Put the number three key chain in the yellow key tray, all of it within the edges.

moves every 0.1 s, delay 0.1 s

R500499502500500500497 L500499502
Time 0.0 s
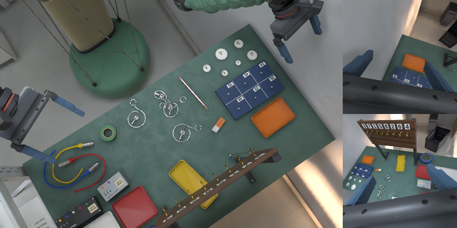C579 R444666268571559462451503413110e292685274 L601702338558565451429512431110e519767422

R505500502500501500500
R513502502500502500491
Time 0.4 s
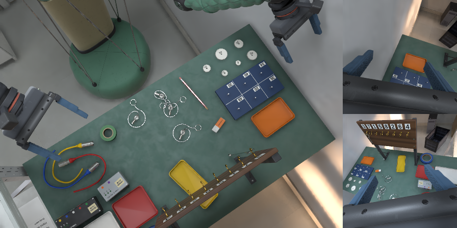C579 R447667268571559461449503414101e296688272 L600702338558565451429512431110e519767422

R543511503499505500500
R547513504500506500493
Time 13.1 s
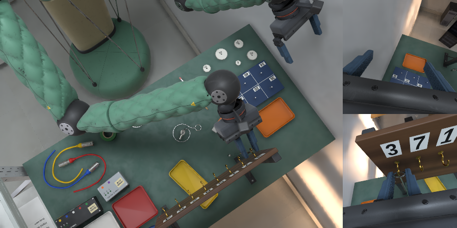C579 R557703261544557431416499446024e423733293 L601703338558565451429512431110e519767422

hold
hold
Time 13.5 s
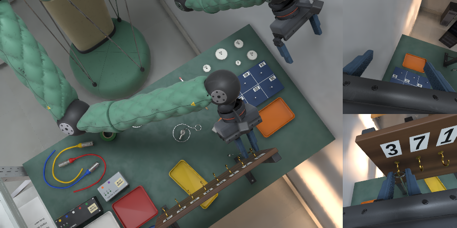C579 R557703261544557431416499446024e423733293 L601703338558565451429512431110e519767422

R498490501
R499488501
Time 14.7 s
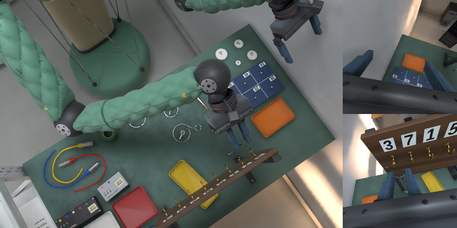C579 R550699266544557431416499446024e420734292 L601703338558565451429511431110e519767422

R471506485
R472506480
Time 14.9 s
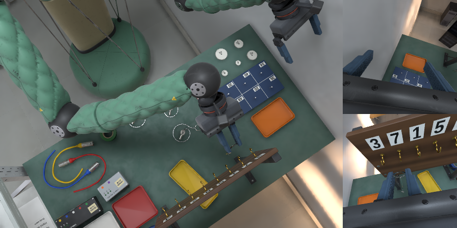C579 R544700264544557431416500446024e415736291 L601703338558565451429512431110e519767422

R473505478
R474504475e476504493
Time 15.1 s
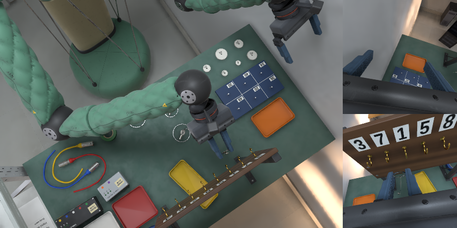C579 R538702260544557431416499446024e409737289 L601703338558565451429512431110e519767422

R476504474
R477504474
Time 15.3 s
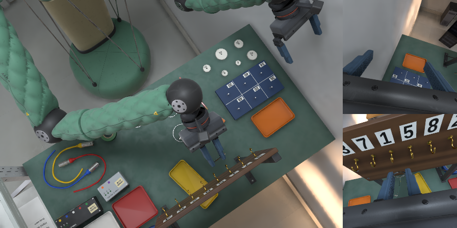C579 R533703254544557431416500446024e404738287 L601703338558565451429512431110e519767422

R477502473
R481501476
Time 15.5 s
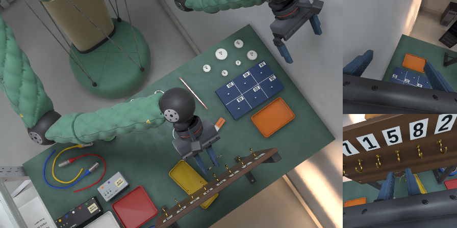C579 R529704249544557431416499446024e399739286 L601703338558565451429512431110e519767422

R485500479
R489500485e493500498
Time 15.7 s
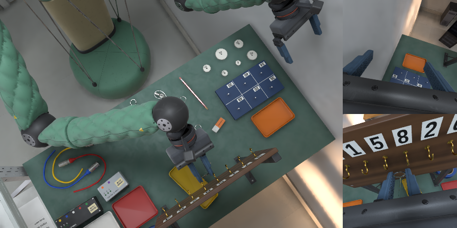C579 R526705244544557431416500446024e394738284 L601703338558565451429512431110e519767422

R492500490
R496499496
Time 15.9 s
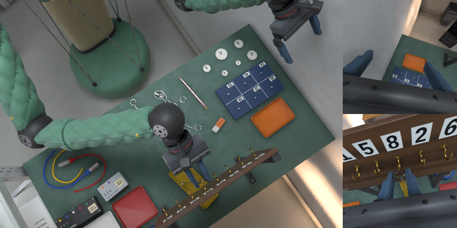C579 R524705241544557431416500446024e391738283 L600703338558565451429512431110e519767422

hold
hold
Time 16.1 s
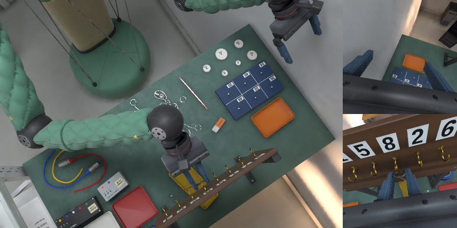C579 R523705240544557431416500446024e391738283 L600703338558565451429512431110e519767422

hold
hold
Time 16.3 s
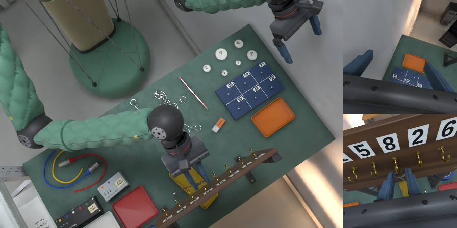C579 R523705240544557431416499446024e391738283 L601703338558565451429512431110e519767422

hold
hold
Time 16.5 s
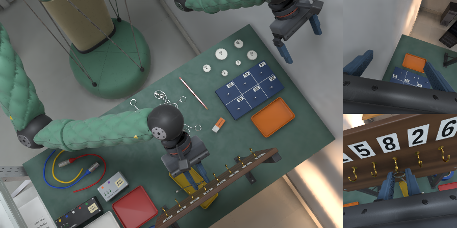C579 R523705240544557431416499446024e391738283 L601703338558565451429512431110e519767422

hold
hold
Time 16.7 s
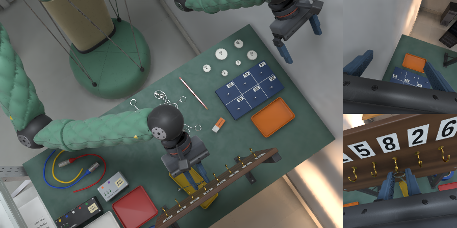C579 R523705240544557431416499446024e391738283 L601703338558565451429512431110e519767422

hold
hold
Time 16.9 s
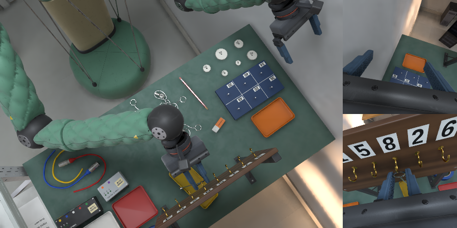C579 R523705240544557431416499446024e391738283 L601703338558565451429512431110e519767422

hold
hold
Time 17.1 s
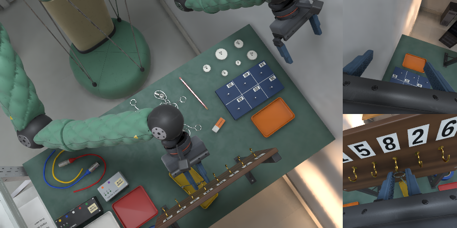C579 R523705240544557431416499446024e391738283 L601703338558565451429512431110e519767422

R500499501
hold
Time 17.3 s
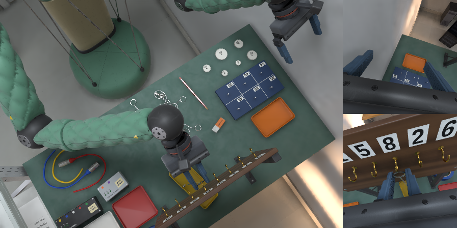C579 R523705240544557431416499446024e391738283 L601703338558565451429512431110e519767422

hold
hold
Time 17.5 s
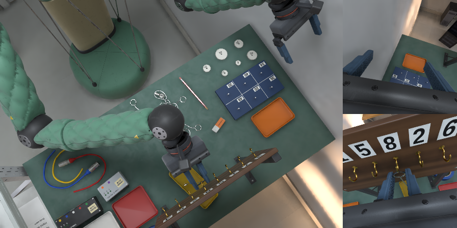C579 R523705240544557431416499446024e391738283 L601703338558565451429512431110e519767422

hold
hold
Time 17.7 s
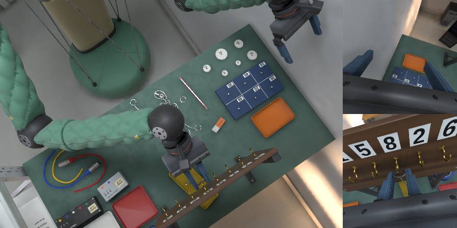C579 R523705240544557431416499446024e391738283 L601703338558565451429512431110e519767422

hold
hold
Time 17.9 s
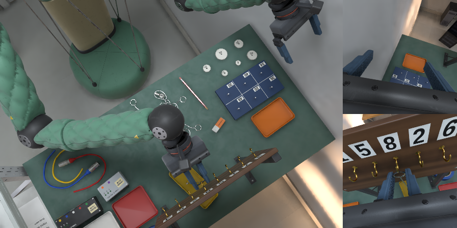C579 R523705240544557431416499446024e391738283 L601703338558565451429512431110e519767422

hold
hold
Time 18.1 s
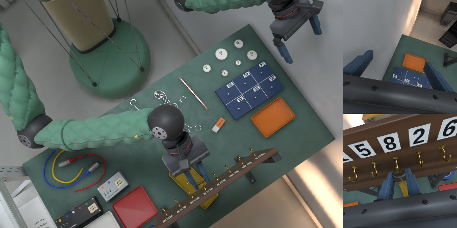C579 R523705240544557431416499446024e391738283 L601703338558565451429512431110e519767422

hold
hold
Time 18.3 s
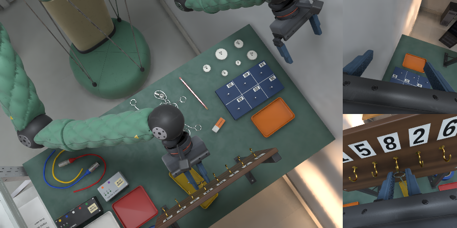C579 R523705240544557431416499446024e391738283 L601703338558565451429512431110e519767422

hold
hold
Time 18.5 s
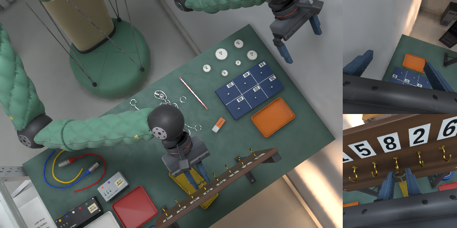C579 R523705240544557431416499446024e391738283 L601703338558565451429512431110e519767422

hold
hold
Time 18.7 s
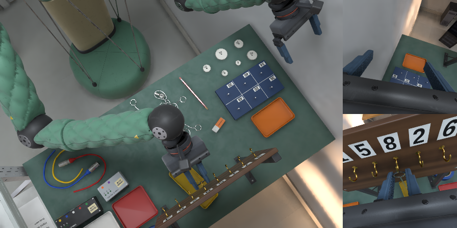C579 R523705240544557431416499446024e391738283 L601703338558565451429512431110e519767422

hold
hold
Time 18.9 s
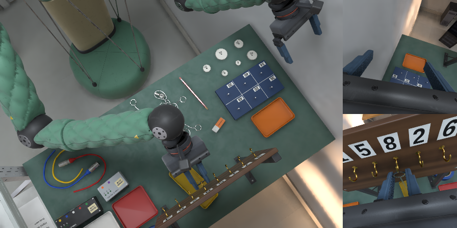C579 R523705240544557431416499446024e391738283 L601703338558565451429512431110e519767422

hold
hold
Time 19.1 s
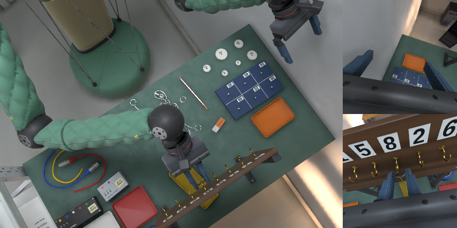C579 R523705240544557431416499446024e391738283 L601703338558565451429512431110e519767422

hold
hold
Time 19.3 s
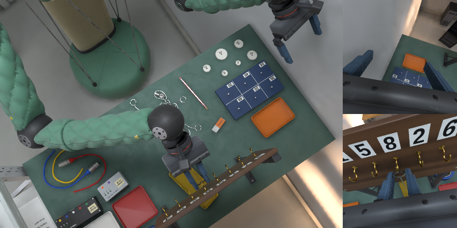C579 R523705240544557431416499446024e391738283 L601703338558565451429512431110e519767422

hold
hold
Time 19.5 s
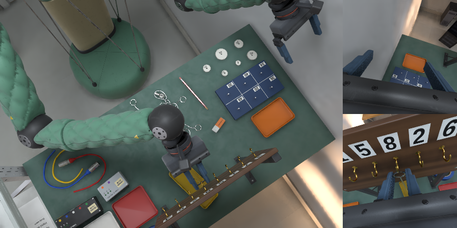C579 R523705240544557431416499446024e391738283 L601703338558565451429512431110e519767422

hold
hold
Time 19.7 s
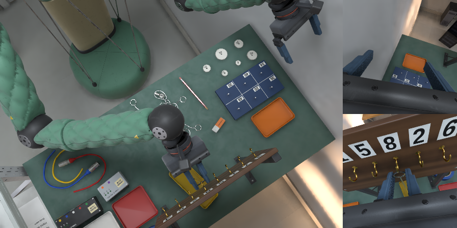C579 R523705240544557431416499446024e391738283 L601703338558565451429512431110e519767422

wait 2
R498502501
R498505501
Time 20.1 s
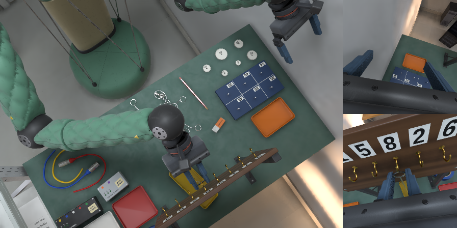C579 R523705240544557431416499446024e391738283 L601703338558565451429512431110e519767422

R497508501
R495508502
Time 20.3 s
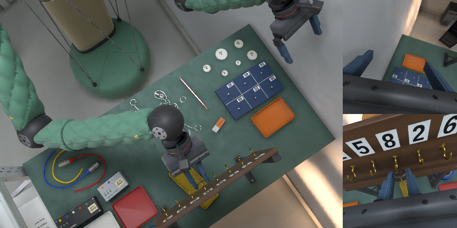C579 R523707240544557431416499446024e390739283 L601703338558565451429512431110e519767422

R488506507
R481502512
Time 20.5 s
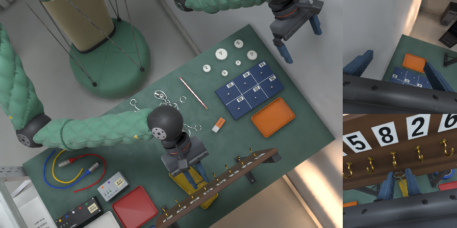C579 R523709240544557431416499446024e389740284 L601703338558565451429512431110e519767422

R473500516e482509505
R469501519
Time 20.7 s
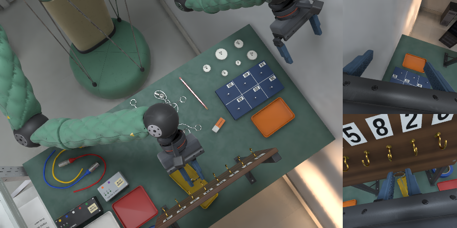C579 R519710243544557431416499446024e385741284 L601703338558565451429512431110e519767422

R468503519
R470506518
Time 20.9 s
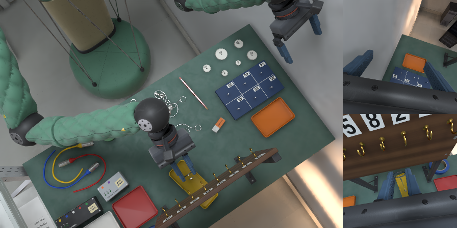C579 R515710245544557431416500446024e381743286 L601703338558565451429512431110e519767422

R477507514
R485508509
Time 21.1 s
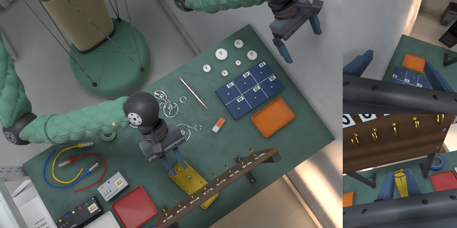C579 R507711250544557431416500446024e375745286 L600703338558565451429512431110e519767422

R499510501
R510513493e507504505
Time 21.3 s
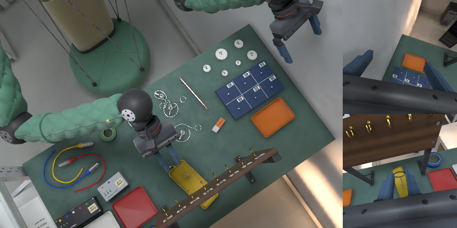C579 R504713252544557431416500446024e371746287 L600703338558565451429512431110e519767422

R520515486e515502504
R525517482e518501503
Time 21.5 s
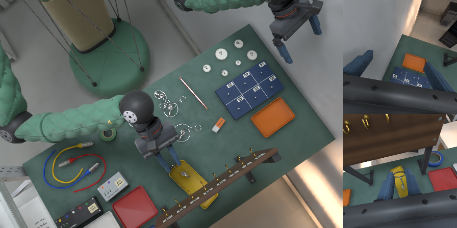C579 R505716251544557431416499446024e372747288 L600703338558565451429512431110e519767422

R525521483
R520526485
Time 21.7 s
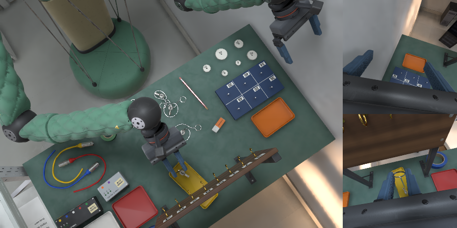C579 R511720247544557431416499446024e375747289 L600703338558565451429512431110e519766422

R517531487
R515533487501500500500
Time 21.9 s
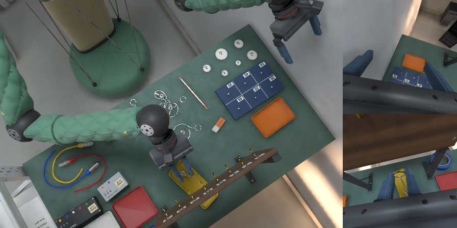C579 R515725243544557431416499446024e377747289 L601703338558565451429512431110e519767422

R514534487e510506508
R512535487e509506508
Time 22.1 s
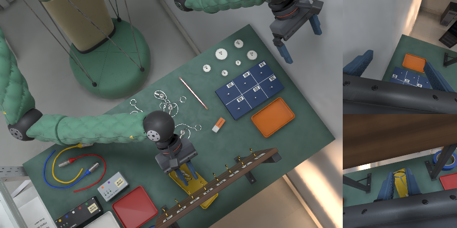C579 R519733241543558431416500446024e378748290 L600703338558565451429512431110e519767422

R509535491e506506508
R506535494501500501500e505506507
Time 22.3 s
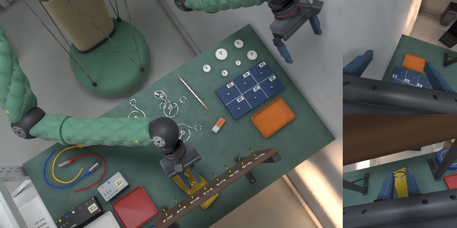C579 R522740238543558431415500447024e379750292 L601703338558565451429512431110e519767422

R504535497e504506508
R503536497e503507508
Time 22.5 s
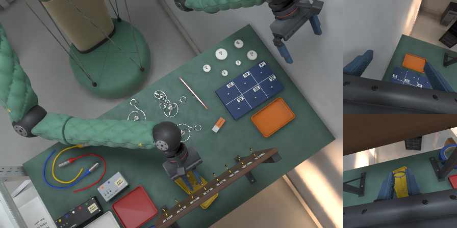C579 R523748236543559431415499447024e380751294 L601703338558565451429512431110e519767422

R502536498501500500500e502507508
R501534499e503507508
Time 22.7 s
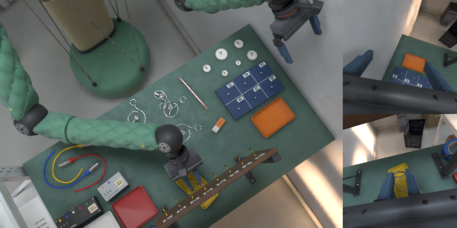C579 R524756235543560432415499447024e380752295 L601703338558565451429512431110e519767422

R500534499501499501500e503506508
R499535500
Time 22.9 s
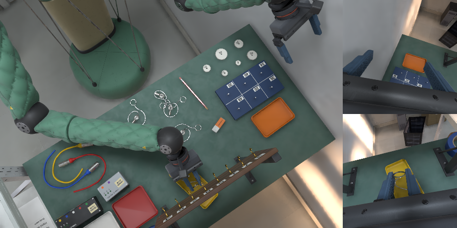C579 R525763235543560432415500447024e379754297 L601703338558565451429512431110e519767422

R499530500501500500500
R500526500
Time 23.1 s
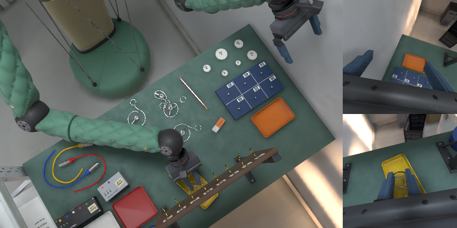C579 R525770235543561433416499446024e379755299 L601703338558565451429512431110e519767422

R500518500
R499514501
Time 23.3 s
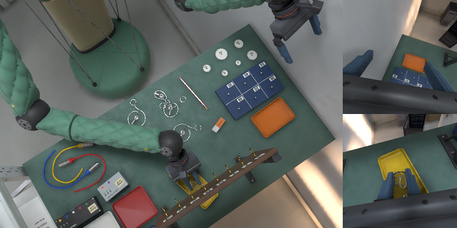C579 R525776234542561433416500446024e379756300 L601703338558565451429512431110e519767422

R499506501
hold
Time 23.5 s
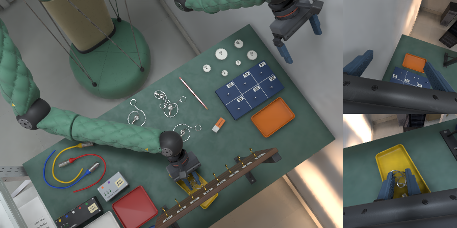C579 R525780234542561433416500446024e379757301 L601703338558565451429512431110e519767422

hold
hold
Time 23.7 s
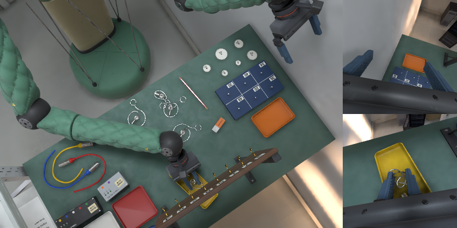C579 R525780234542561433416500446024e379757301 L601703338558565451429512431110e519767422

R499499501500500500510
R499499501500500500509
hold
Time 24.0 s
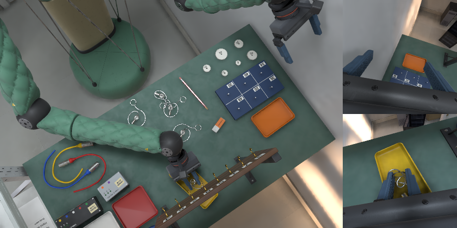C579 R525780234542561433416500446030e379757301 L601703338558565451429512431110e519767422

R499498500
R498493501
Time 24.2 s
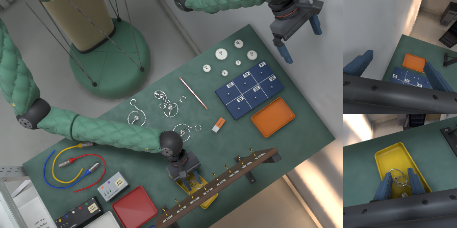C579 R525780235542561433416500446034e379757301 L601703338558565451429512431110e519767422

R497485503
R494476508500500500508
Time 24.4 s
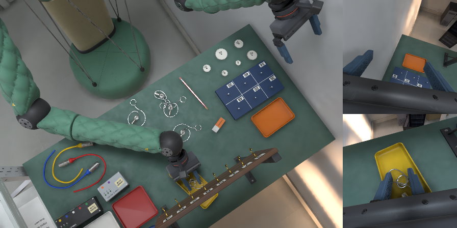C579 R525780235542561433416500446033e379757301 L601703338558565451429512431110e519767422

R490470515e497499499
R484469523500500500528e492502502
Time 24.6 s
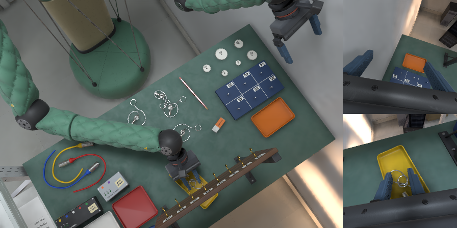C579 R524775236542561433416500446034e378756300 L601703338558565451429512431110e519767422

R478469533e486504504
R475470537500500500517e484504504
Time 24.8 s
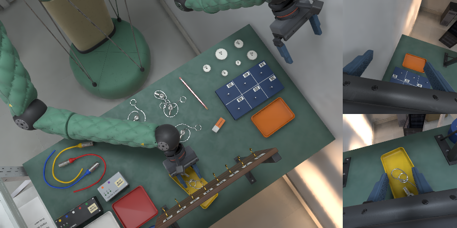C579 R521769240542561433416500446061e375757301 L601703338558565451429512431110e519767422

R476473537e485504505
R480479530500500500507e490503504
